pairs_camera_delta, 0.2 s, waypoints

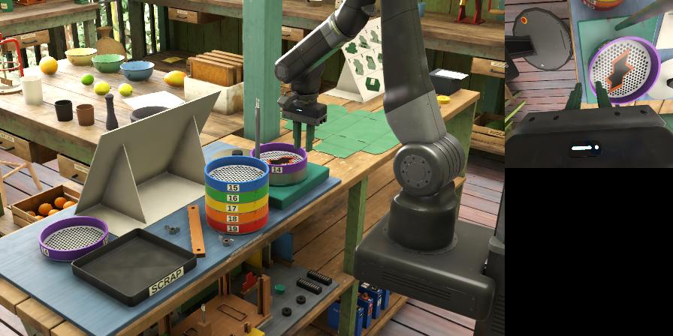R 136 -61 1638, 0 91 42, -81 -25 54, 25. Camera 796, 0 -91 -42

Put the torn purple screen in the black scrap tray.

position x=+0 y=+14 z=+6 rotation rx=+0.0 ry=+0.0 rz=+0.0
